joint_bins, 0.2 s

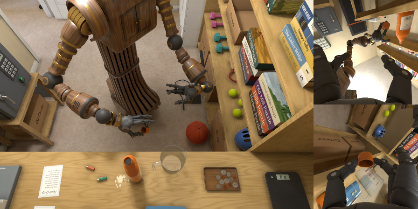R joints -16 49 110 78 -41 -76, 512 -321 49, 62 52 -59, 0 76 65, 33, tips 0 -26 145, 23 79 145, 0 24 146, -23 78 145. L joints 28 -7 44 84 -108 145, 489 -58 53, -38 -92 10, 89 -33 30, 79, tips 0 49 145, 23 -101 131, 0 -48 146, -23 -101 131. Torso joints 811. Camera 863 -538 1056, -36 33 -87, 70 71 -2

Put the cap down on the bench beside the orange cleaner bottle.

136 145 122 113 112 141 38 128 128 128 128 128 128 128 128 128 128 128 128 128 128 128 128 128 128 162 128 128 128 128 128 128 128 128 128 128 128 128 128
